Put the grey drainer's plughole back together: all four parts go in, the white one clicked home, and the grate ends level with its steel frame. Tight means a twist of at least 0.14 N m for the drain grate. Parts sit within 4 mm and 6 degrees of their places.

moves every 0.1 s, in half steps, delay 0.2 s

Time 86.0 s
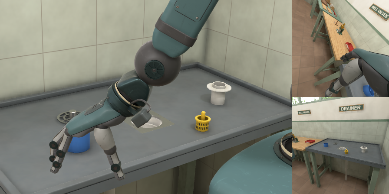C522 R478615432500600499401500517096t515488623i521606624m504606625e553488424

hold
B500500494
B500500479
R501500502 B500500461
B500500449
B500500446
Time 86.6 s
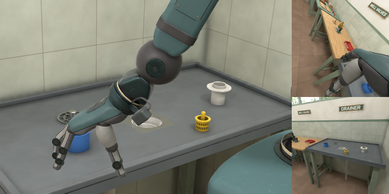C522 R479615436500600500402500521096t515488623i521606624m504606625e553488424

B500500453
R500500500 B500500468
B501500485
B509500486
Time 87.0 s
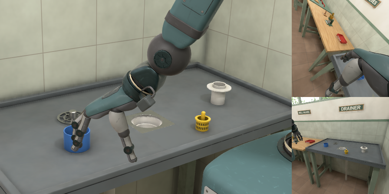C522 R485615452500600499407500536096t515488623i521606624m504606625e556488429

B521500472
B530499457
B532499453
B526499461
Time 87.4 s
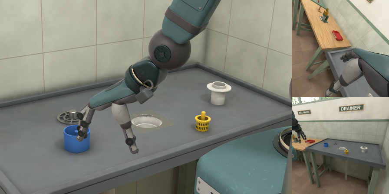C522 R485615463500600500409500542096t515488623i521606624m504606625e555488434

B514500479
hold
R502498495
hold
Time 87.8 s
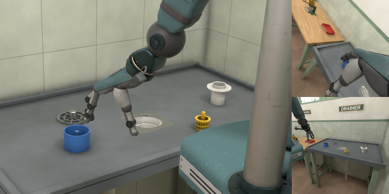C522 R485616481500600499414500550096t515488623i521606624m504606625e552488447

hold
hold
hold
hold
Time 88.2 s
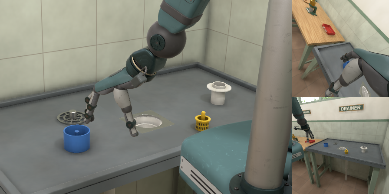C522 R485616480500600499413500550096t515488623i521606624m504606625e552488447

Rm500497500
Ri498500500m500480498
Ri496500500m500453483
Ri495500500m502444459
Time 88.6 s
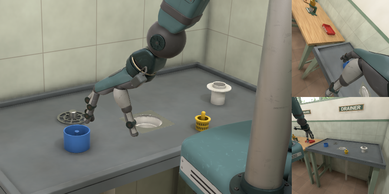C522 R485616480500600499413500550096t515488623i521606624m504604625e552488447

Rm502461454
Ri498500500m502485467
hold
hold
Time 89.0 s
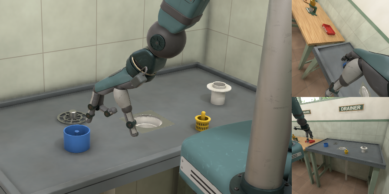C522 R485616480500600500413500550071t515488623i516604624m506545582e552488447

R492504518500504500500t500502501i499498501
R482510538500506500500t500512501i500489501
R473512557500508500500i500488501
R464514571500510500500t500512501i500488500
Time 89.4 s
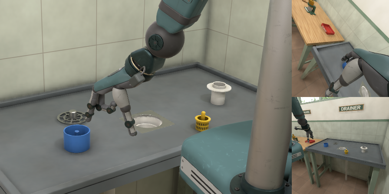C522 R484616483500600499414500552070t515489623i515603624m506544575e551488448

R460514583500512500500t500507499i500488500
R456514592500512500500t500506499i500487500
R454516597502510499500t500509499i500488500
R456518596503510501500t500511500i500488500
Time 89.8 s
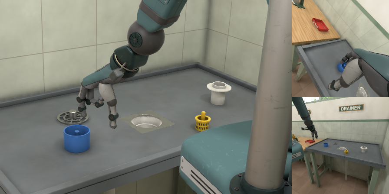C522 R475619498500600499419501558047t515503625i515586625m506544575e542492456

R458522595501510502500t500511500i500488500
R458526593501508502500t500511500i500488500
R461530585503506501500t500509500i500495500
R465532573501506502500t500510500i500496500
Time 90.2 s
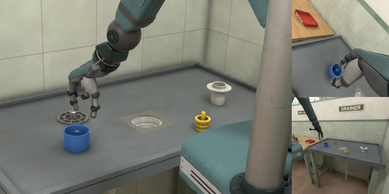C522 R465624519501600499423501564027t515515625i515571625m506544574e533500467

R475528558t500503500i500499500
R483522542501502502500t501512497i502484496m500500498
R491512524t500504500i500499500m500499500
Rt501515497i502487496m500500499
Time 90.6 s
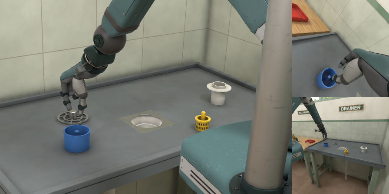C522 R458630533501600499426501567015t515524624i516566625m506544574e525511477

R502500499500500500500t503529489i504476488m500500497
R502500499t499498501i498506501m500500501
hold
R502502499t499489503m500500502
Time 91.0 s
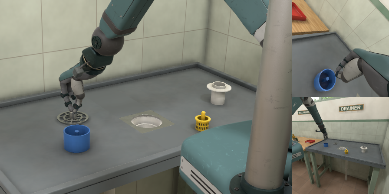C522 R457631535500600500426501567000t516540621i518550621m506544572e524513479

R506518494
R513536490
R513546490i500501500
R510544494
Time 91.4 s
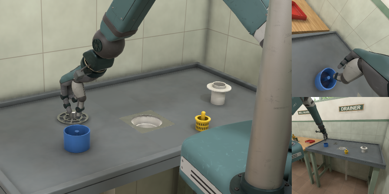C522 R458634534500600500426500567009t515529624i515564625m506543574e524513479

R507540496
R503534498
R500526500
R500516500
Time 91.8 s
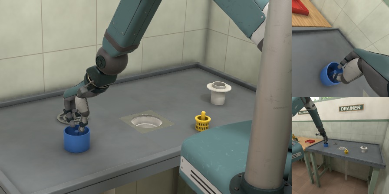C522 R460643533501600500426501567010t515529624i515565625m506543574e521518482

R500508500
hold
R500500500
hold
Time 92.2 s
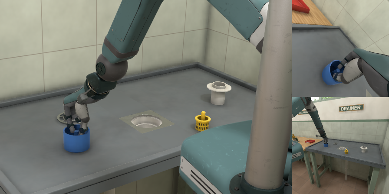C522 R460646533500600500426500567010t515529624i515565625m506543574e520521483

Rt500505500i500497500
hold
Rt500505500i500496500
Rt500504500i500496500
Rt500504500
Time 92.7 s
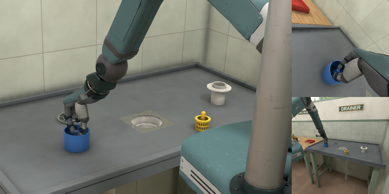C522 R460646533500600500426500567006t515532624i515563625m506543574e520521483

Rt500504500i501496500
Rt500502499i500498499
Rt500508497i501492497m500500498
Rt501514495i502487495m500500497
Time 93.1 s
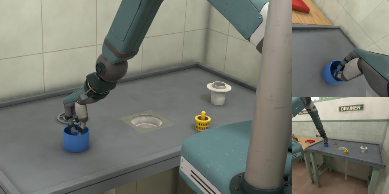C522 R460646533500600500426500567001t515535625i516560626m506543574e520521483

Rt501515495i502486495m500500497
Rt502514495m500500497
Rm500500497
Rm500500497
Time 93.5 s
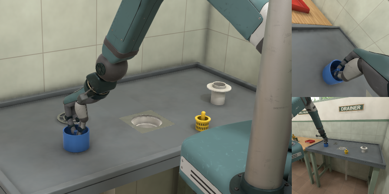C522 R460647533500600500426501567000t515537624i516558625m506544571e520521483

Rm500500497
hold
Rm500500497
R500498500
R500492500m500500497
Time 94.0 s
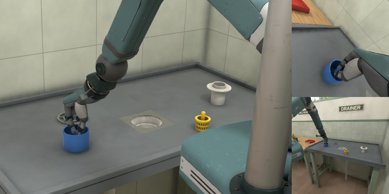C522 R460646533500600500426500567000t515537624i516558625m507544567e520521483

R503482501
R513474511500504500500
R525470523500506500500m500501498
R541472539500510500500
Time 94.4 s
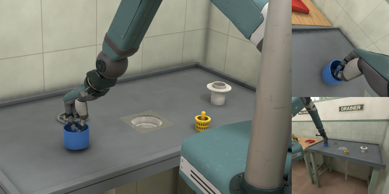C522 R460644533500600500426500568000t515537624i516558625m507544564e520519482

R556478553500516500500
R563484563500518500500
R570488566500518500500
R572492570500518500500
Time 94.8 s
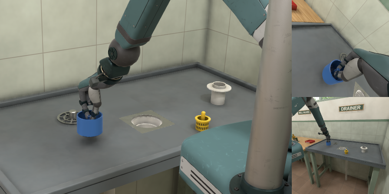C522 R470638542500600500433500574000t515537624i516558625m507545562e526515484

R575496570500518500500
R574500569500518500500
R574502569500518500500
R574506569502518499500
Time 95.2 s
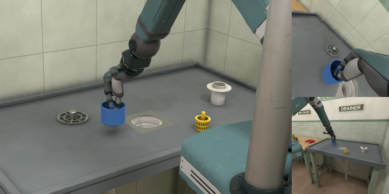C522 R484637557500600500444500583000t515537624i516558625m507545562e533515489

R573510567502516499500
R564512560500516500500
R554518550500512500500
R539520536502508499500
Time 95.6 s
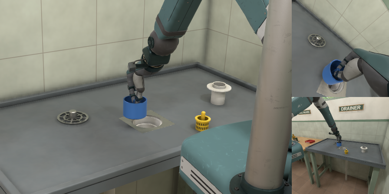C522 R499639572500600500456500590000t515537624i516558625m507545562e540518496

R524522521502506499500
R512512509
R505504502
R503500501
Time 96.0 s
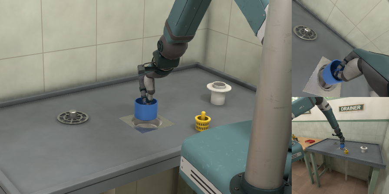C522 R506643579500600500461500592000t515537624i516558625m507545562e543523501

hold
R500502500500500500500
R501512497
R502526496
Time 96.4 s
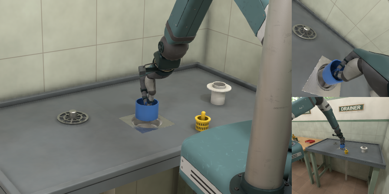C522 R506643579500600500461500592000t515537624i516558625m507545562e543523502

R501538497
R500544500
R500546500
R500546500
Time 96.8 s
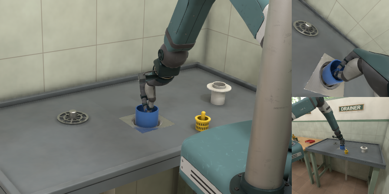C522 R507650578500600500461500592000t515537624i516558625m507545562e542526503

R500546500
R500546500
R499544503
R499542503
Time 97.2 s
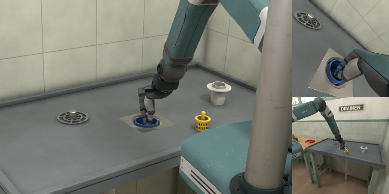C522 R507660578500600500461500592000t515537624i516558625m507545562e541534507

R498536501
R498530501
R500522500
R500516500
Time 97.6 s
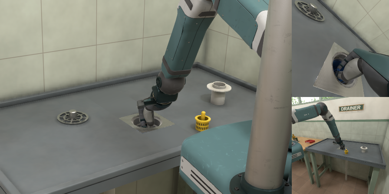C522 R506669579500600500461500592000t515536624i516558625m507545562e540541510

hold
R500504500
hold
hold
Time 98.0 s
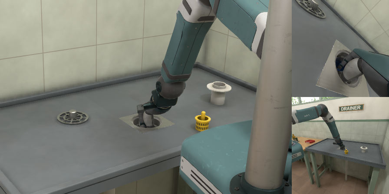C522 R506671579500600500461500592000t515536624i516558625m507545562e539544511

Rt502511497i502491497
Rt501504499i501497499
Rt500499500i500501500
Rt500499500i499501500
R500500500
R500494500
R500484500i500501500
R500470500
R501458502
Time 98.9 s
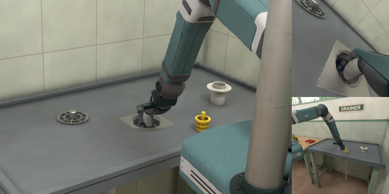C522 R506671579500600500461500592003t515534624i516559625m507545562e539544511

R501444502t500499500m500499503
R500436500i500501500m500499504
R500438500m500499508
R500448500t500499500
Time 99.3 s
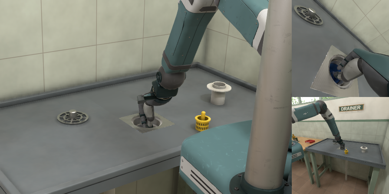C522 R506662579500600500461500592003t515534624i516559625m507545563e540537508

R500472500
R500490500m499500502
Ri500501501m499500502
Rm500500502
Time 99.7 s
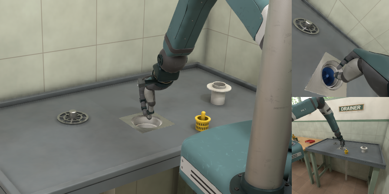C522 R506652579500600500461500592004t515533624i516560625m507543571e542529505

R503498501t500493500i499507500m500500502
R512486509500502500500t500481500i499518500m500500502
R526474517500506500500t500480500i499519500
R546464532500510500500
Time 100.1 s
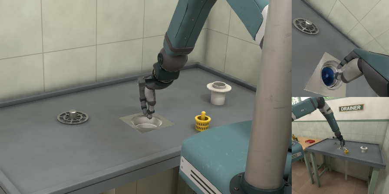C522 R507651579500600500461500592010t515529624i516565625m506543573e542529505

R560462542500512500500
R575462552500516500500
R584462558500518500500
R587464561500518500500
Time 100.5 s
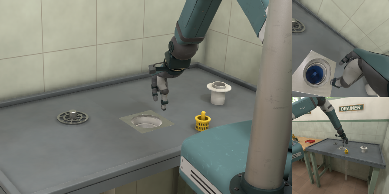C522 R517644586500600500469500595035t515512624i515581626m506543574e547525505

R590468561500516500500
R592472560500516500500
R593472562500516500500
R594474564502516499500
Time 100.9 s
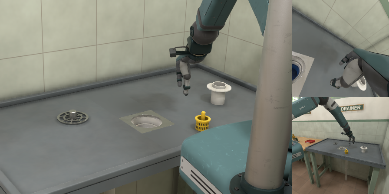C522 R536636600500600500482500598036t515512624i515581626m506543574e556525507

R593480562502516499500
R584486556500514500500
R573494548500512500500
R556504537502508499500
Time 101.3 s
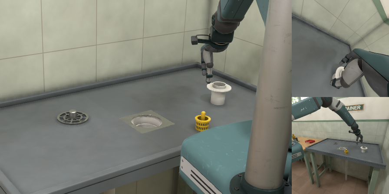C522 R555631614500600500494500600036t515512624i515581626m506543574e565529511

R539512524502504499500
R520510511
R508504502500502500500
hold
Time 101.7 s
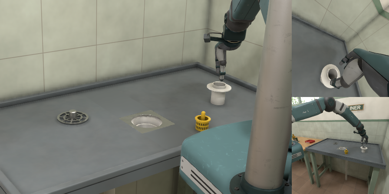C522 R565632621500600500499500600036t515512624i515581626m506543574e570537515

R500500500
R500502500
R500512500
R499524498
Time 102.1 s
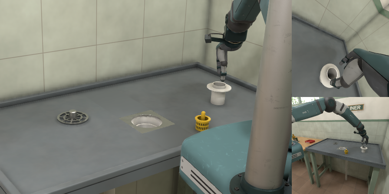C522 R566633621500600500500500600036t515512624i515581626m506543574e570538515

R499530498
R499530498
R500522500
R500516500
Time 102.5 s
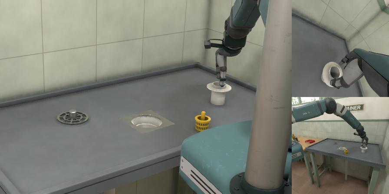C522 R566638621500600500499500600036t515512624i515581626m506543574e570540516

hold
R500502500
Rt501500500
hold
Rt500506500i500495500
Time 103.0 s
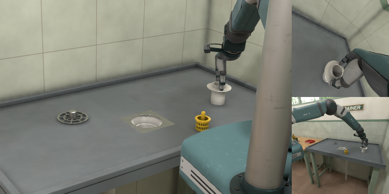C522 R566640621500600500499500600036t515512624i515582626m506543574e570542517

hold
Rt500505500
Rt500504500i500494500
Rt500499500
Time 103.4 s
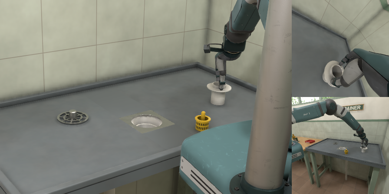C522 R566640621500600500499500600030t515516624i515579626m506543574e570542517

Ri500494500
Ri500493500
Ri500493500
Ri501492500
